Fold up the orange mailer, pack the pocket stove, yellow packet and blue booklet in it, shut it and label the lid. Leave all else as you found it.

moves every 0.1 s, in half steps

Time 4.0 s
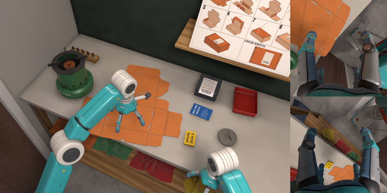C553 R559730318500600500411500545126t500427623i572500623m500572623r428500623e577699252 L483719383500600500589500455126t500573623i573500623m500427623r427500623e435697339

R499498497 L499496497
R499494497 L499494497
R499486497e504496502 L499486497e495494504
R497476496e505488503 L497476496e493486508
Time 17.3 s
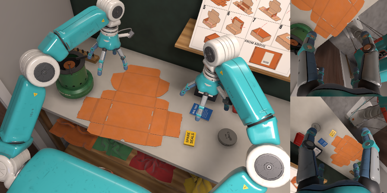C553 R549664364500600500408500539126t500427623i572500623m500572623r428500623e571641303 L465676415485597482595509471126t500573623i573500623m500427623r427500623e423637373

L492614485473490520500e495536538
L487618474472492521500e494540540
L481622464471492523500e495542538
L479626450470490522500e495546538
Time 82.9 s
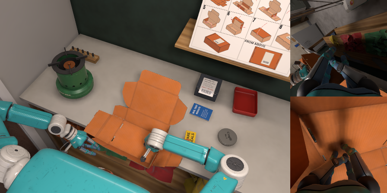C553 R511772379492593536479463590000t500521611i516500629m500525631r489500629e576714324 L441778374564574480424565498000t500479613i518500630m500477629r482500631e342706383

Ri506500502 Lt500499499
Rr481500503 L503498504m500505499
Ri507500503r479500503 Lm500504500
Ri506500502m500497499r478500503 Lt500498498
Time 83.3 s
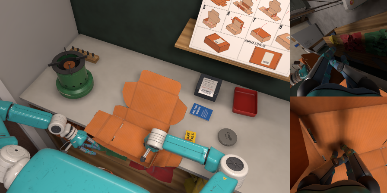C553 R510772379492593536479463590000t500521611i514500629m500525631r488500630e576714324 L441778374564574480424565498000t500480613i518500630m500477630r482500631e342706383

Ri506500502r477500503
Ri510500503r477500503 Lm500504499
Ri511500503r476500503 L503492506499498502500
Ri512500503 L512470529500494509500
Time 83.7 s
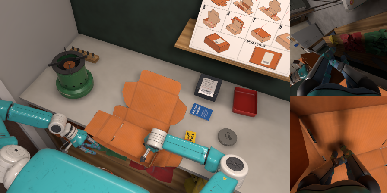C553 R510772379492593536479463590000t500521611i513500630m500525630r487500630e576714324 L441777375563575480424564497000t500480613i518500630m500477630r482500631e343705383

Ri511500502 L522448551497492514500t500497497
Ri515500503r476500503 L536444556492490519500m500505499
L550452550487492520500
Ri514500503r475500503 L565464535483498523500t500497496m500504499
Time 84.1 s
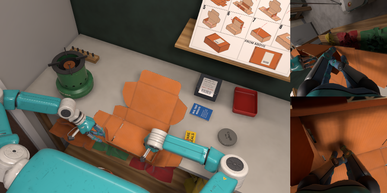C553 R510772379492593536479463590000t500521611i513500630m500525630r487500630e576714324 L449767386554581478416553489000t500480613i518500630m500477630r482500631e350701390

L578474520481504526500t500496496m500504499
Ri514500503m500497500r474500502 L585484503485506528500t500495495
Ri518500503r473500502 L582496488489506528500t500498498m500503500
Ri519500503r472500502 L567510468489508528500i499500500m500503500e612500529
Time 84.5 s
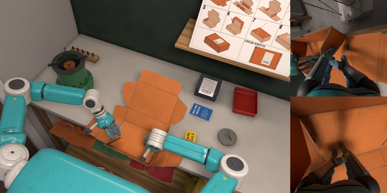C553 R510772379492593536479463591000t500521611i514500630m500525631r487500630e576714324 L466765386535588467406533488000t500480612i517500630m500476630r482500631e374702400

Rr471500502 L549518461489508528500e595502518
Ri520500503r470500502 L528512474493504517500m500503499
L509504491i502500501
Ri521500503r471500502 Li503500501
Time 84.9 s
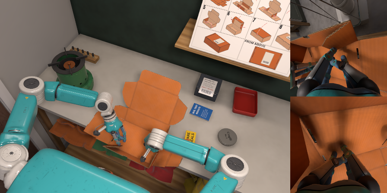C553 R510772379492593536480463591000t500521611i515500630m500525631r485500630e576714324 L471767381525589462403522489000t500480612i516500630m500477630r482500631e387702403

Ri518500502 Li504500501
hold
Rr474500501 L498498504501500498500t500497498
Ri519500502r475500501 L480488521507496488500t500498498
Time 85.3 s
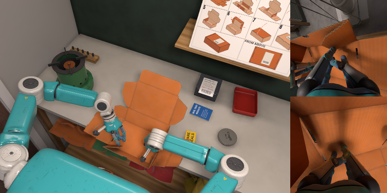C553 R510772379492593536479463591000t500521611i517500631m500525631r485500630e576713324 L470767382526589463404524489000t500480612i518500631m500476630r482500631e387702403

Ri519500502m500497499r476500501 L457476538512492474500i502500500
Rr477500501 L430482532513492468500t500498498
Ri519500502r478500501 L411500518512494470500i501500500
Ri520500502r479500500 L411508518513498475500t500497498i499500500m500504500
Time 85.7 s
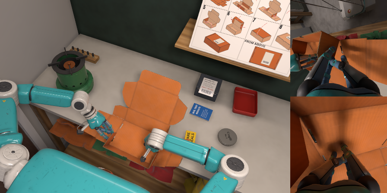C553 R510771379491593536480463591000t500521611i517500631m500525630r484500631e577713324 L454765388547584473412546488000t500480612i519500631m500476630r482500631e363701397

Ri521500502r480500500 L423506529517502482500i499500500
L448502558517512493500e461486476
Rr479500500 L471500587516520504500t500497497m500504499e505492503
Ri520500501r490500501 L494500604516524509500e534502521
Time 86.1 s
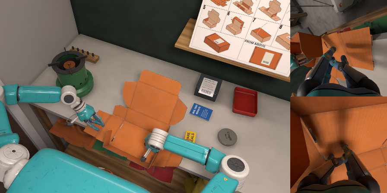C553 R511771379491593536480463591000t500521611i518500631m500525630r471500629e577713323 L444766402548585479413549503000t500479612i518500631m500476630r482500631e352699391

Rr493500501 L509504605516526509500e554514530
Ri520500501m500497500r497500501 L521502605514524508500t500497497e564512533
Ri518500501r497500502 L529502602513520505500t500498498
Rt500502498r498500502 L539502601510516503500
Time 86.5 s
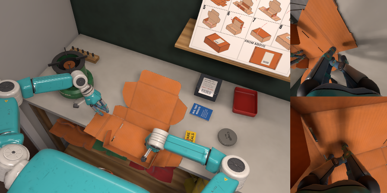C553 R511771379492593536480463591000t500521611i520500631m500525631r473500630e577714323 L448766425540589480413544522000t500479612i518500631m500476630r482500631e365702397

Rr498500502 L547500598509512500500
Rt500501499i516500500r498500502 L554504589507510499500t500498498
Ri516500500r499500501 L563508577505510496500
Ri516500500r499500501 L575516534500506491500
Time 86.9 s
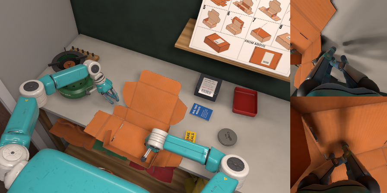C553 R511771379493593536480463591000t500521611i521500632m500525631r475500631e577713324 L461768442541589479417546531000t500479612i518500631m500476630r482500631e387707402

Ri516500500r502500500 L582522488496502486500e560522498
Ri515500499r503500500 L554518479
Ri515500499r501500500 L520506493499498497500
Ri517500499m500497499r503500500
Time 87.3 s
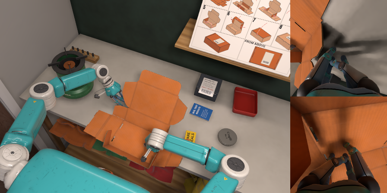C553 R512771379493593536480463591000t500521611i525500630m500525631r475500632e577713324 L471771439545586477419551530000t500479612i518500631m500476630r482500631e396710402

Ri514500499
Ri510500500r503500500 L500500500
Ri506500500r505500499
Ri502500501r504500499 L493498487498496499500
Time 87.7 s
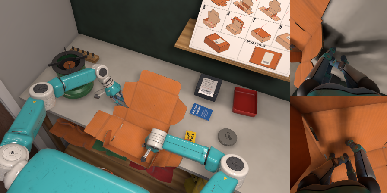C553 R512771379494593537479463591000t500521611i532500629m500525630r476500632e576713324 L471771438546586477419551530000t500479612i518500631m500476630r482500631e395710402

R498528492i501500501r506500499 L481494460495490502500
Ri499500502 L474490438491484504500
R497526494i498500502r509500498 L475486432488480505500
Ri498500501m500497500r508500499 L484482437488476505500
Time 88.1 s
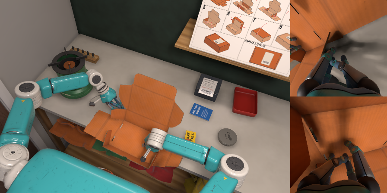C553 R511771379493593536479463591000t500521611i528500631m500525630r474500632e576713324 L466768426546586478415550515000t500479612i517500630m500476630r482500631e382708401

R498526495i498500501 L494476444487472507500
Ri498500501r510500498 L500474450486468508500e478468499
R500524496i498500501r513500498 L508478456487468507500e488470500
Ri498500500r514500497 L514484462488468505500i502500500e493478501
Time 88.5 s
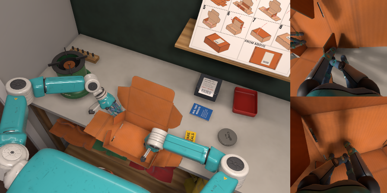C553 R511771379492593535479464591000t500521611i526500632m500525631r473500632e576713324 L466764415546587481411545491000t500480613i517500630m500478630r482500631e376702401

Ri498500500r515500497 L518488462486468504500t500498498i501500500
Ri497500500r516500496 L525492463488468505500m500503499
Ri495500499r517500496 L529498468492468507500
Ri494500499r517500496 L533504473493468508500m500504499
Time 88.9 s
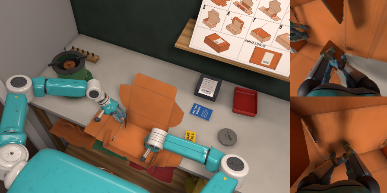C553 R510771379491593535480464591000t500521611i523500632m500525631r484500630e576713324 L471763408546588487415540466000t500480612i518500630m500477630r482500631e377699401

Ri494500499r514500495 L538508475497466510500m500503500
Ri492500498r499500500 L544514483502466513500m500502500
R508524498i492500498r493500502 L548520492505468512500t500499498
Rr491500503 L538520500506476510500t500498498e554496505
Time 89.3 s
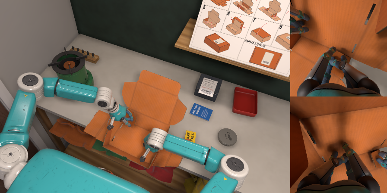C553 R509772379490593535480464591000t500521611i520500631m500525631r487500629e576714324 L480767405541591499422534447000t500480612i518500630m500477630r482500631e388697403

Ri492500498r494500502 L520512502503488506500t500498498e533492502
Rt500502498i492500498m500497499 Le509496500
Rt500501499i491500498r494500501
Rt500502498
Rt500501499i491500498r493500502
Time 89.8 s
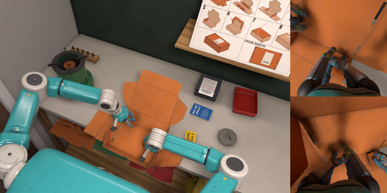C553 R509772379490593535480464591000t500521611i519500631m500525630r486500629e576714324 L481768405539592501423534445000t500480612i518500630m500477630r482500631e392696403

Rt500502499r493500502
Rt500501499i491500497r492500502
Rr492500502
Rr491500502
Ri490500497r490500502
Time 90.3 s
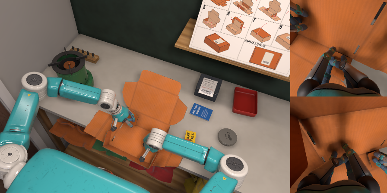C553 R509771379490593535480464591000t500521611i520500631m500525630r486500630e576714324 L481768405539592501423534445000t500480612i518500630m500477630r482500631e392696403

Rr491500502
Ri489500497r490500502 L499498502
Rt500502499r488500502 L477486505497514494500
Rt500501499 L452472513492532486500
Ri488500497r487500503 L444474524494542485500
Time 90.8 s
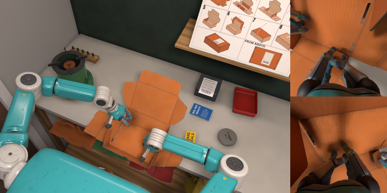C553 R509772379490593535480464591000t500522611i519500631m500525630r485500629e576714324 L476765406543590494419536453000t500480612i518500630m500477630r482500631e384696403

Rr487500503 L451484532500546487500
L462496541508546489500
Rt500502499 L468506546512544491500
Rt500501499i490500497r485500502 L463510539510536490500
